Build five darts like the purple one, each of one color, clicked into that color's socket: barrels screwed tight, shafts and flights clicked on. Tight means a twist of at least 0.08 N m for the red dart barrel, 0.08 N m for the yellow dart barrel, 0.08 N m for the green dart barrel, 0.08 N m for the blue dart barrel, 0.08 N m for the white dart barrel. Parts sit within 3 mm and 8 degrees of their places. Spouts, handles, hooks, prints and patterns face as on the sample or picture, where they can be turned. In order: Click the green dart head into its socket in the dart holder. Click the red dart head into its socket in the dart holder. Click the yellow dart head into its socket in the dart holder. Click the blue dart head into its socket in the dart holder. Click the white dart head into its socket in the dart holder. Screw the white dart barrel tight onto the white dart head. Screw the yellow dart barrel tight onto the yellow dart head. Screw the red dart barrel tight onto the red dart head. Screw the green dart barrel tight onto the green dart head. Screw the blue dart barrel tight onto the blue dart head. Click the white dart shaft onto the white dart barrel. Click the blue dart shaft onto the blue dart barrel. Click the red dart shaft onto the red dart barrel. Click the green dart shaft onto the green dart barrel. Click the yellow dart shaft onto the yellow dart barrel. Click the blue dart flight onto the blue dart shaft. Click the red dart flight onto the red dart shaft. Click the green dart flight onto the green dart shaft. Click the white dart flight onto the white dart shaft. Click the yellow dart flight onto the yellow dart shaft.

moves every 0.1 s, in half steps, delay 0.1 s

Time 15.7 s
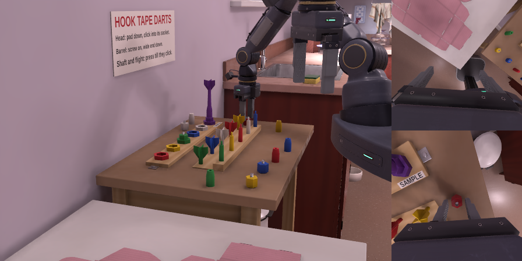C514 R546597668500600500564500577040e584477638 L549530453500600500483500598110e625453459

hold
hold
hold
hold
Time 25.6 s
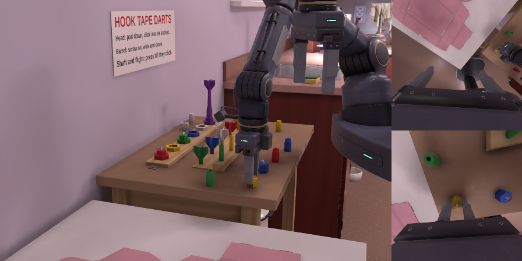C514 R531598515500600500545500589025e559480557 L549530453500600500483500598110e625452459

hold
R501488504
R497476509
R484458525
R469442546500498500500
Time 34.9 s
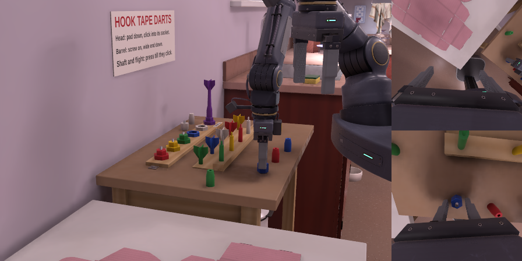C514 R542598540500600500519500598040e562471574 L549530453500600500483500598110e625452459

hold
hold
hold
hold
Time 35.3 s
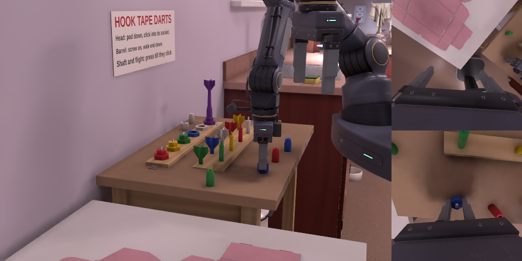C514 R542598540500600500519500598025e562472574 L549530453500600500483500598110e625452459

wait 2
R501478504
R496454511
R483422533500502500500
R469404560500506500500
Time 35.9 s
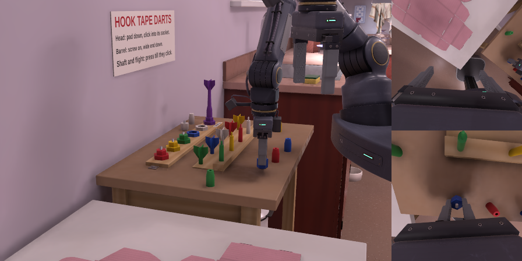C514 R542593541500600500519500598025e564469577 L549530453500600500483500598110e625452459

R453412587500506500500
R444434604500506500500
R437464614500506500500
R437488612500506500500
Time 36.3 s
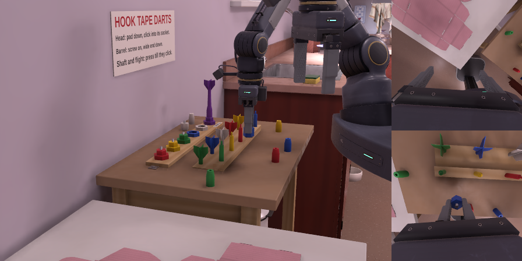C514 R531575561500600499524501597025e574462598 L549530453500600500483500598110e625452459

R439500611502506500500
R439500611502508500500
R439504611500508502500
R439510613500506502500e478532542
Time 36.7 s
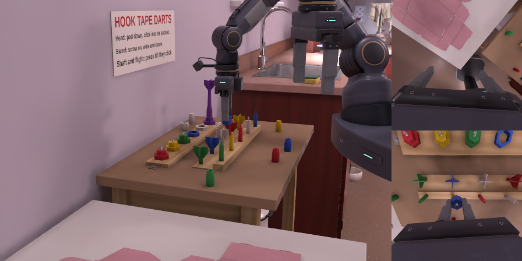C514 R519575581501600500528500596025e573464605 L549530453500600500483500598110e625452459

R439522611500506500500e470542541
R439530609500506500500e463548536
R441534609502506502500e459552535
R447532598502506502500
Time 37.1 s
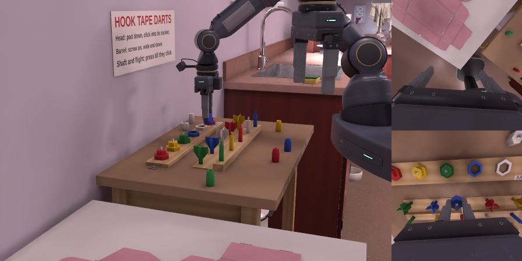C514 R505579606501600499532500595025e567473613 L549530453500600500483500598110e625452459

R461524573500506502500
R475514547
R489504520
hold
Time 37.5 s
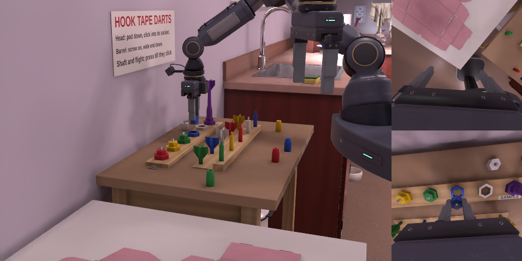C514 R496585623500600499536501593025e561482619 L549530453500600500483500598110e625452459

hold
hold
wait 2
R502496498
hold
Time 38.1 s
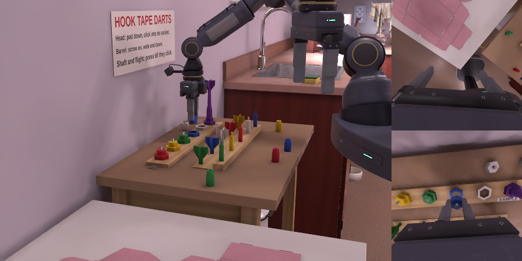C514 R496585623500600500536500593025e561482619 L549530453500600500483500598110e625452459

hold
hold
R504516497
R504532497
R504536499
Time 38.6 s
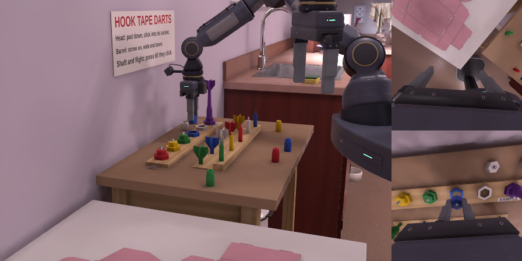C514 R496587622500600500536500593025e560483619 L549530453500600500483500598110e625452459

R502528502
R502522500
R502518500
R502518500
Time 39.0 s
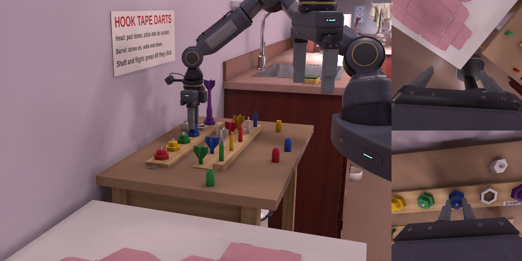C514 R496593622500600500536500593025e558486620 L549530453500600500483500598110e625452459

R504526499
R504532499
R504538499
R504538499500500498500
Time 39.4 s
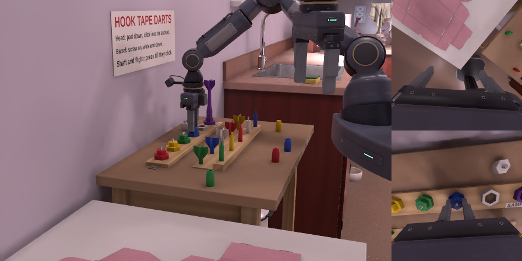C514 R496595622499600500536500593025e557487620 L549530453500600500483500599110e625452459

hold
hold
R504512499
R504498499
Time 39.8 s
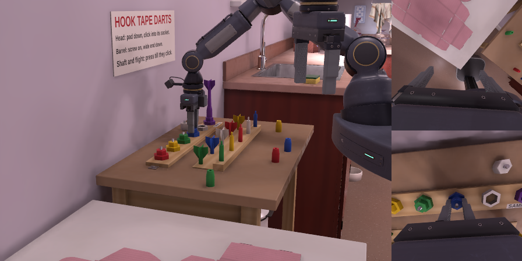C514 R496595622499600500536500593025e557487619 L549530453500600500483500598110e625452459

R504494499
hold
hold
hold
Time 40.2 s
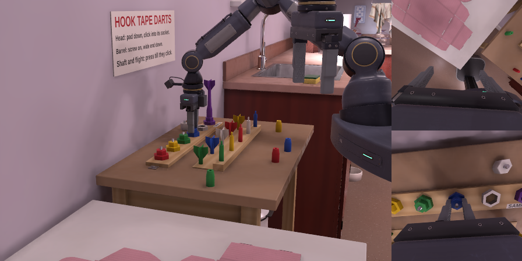C514 R496595622500600500536500593025e557487619 L549530453500600500483500598110e625452459

R504492499500500500515
hold
hold
hold
hold
